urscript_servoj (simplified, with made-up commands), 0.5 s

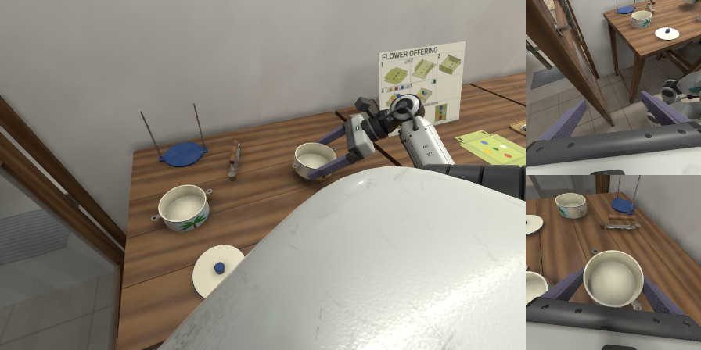R joints -29 37 63 103 -93 91 -57, 317 -537 865, 62 34 -71, 48 -88 0, 119. L joints -40 29 67 134 -81 95 -48, 261 370 914, 50 -50 -71, -71 -71 0, 128. Torso joints 327. Base. Head -50 45. Camera 121 -62 1298, 45 -54 -71, -77 -64 0
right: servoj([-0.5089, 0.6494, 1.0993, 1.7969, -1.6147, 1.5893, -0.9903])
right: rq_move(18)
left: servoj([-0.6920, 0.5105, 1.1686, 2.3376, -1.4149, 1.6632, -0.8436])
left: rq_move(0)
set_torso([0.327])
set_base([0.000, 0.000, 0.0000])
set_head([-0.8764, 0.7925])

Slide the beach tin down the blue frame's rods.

right: servoj([-0.3320, 0.8291, 0.8843, 1.9107, -1.6829, 1.5000, -0.6212])
right: rq_move(38)
left: servoj([-0.6919, 0.5117, 1.1708, 2.3377, -1.4126, 1.6643, -0.8421])
set_base([0.000, 0.000, 0.0004])
set_head([-0.8750, 0.7927])
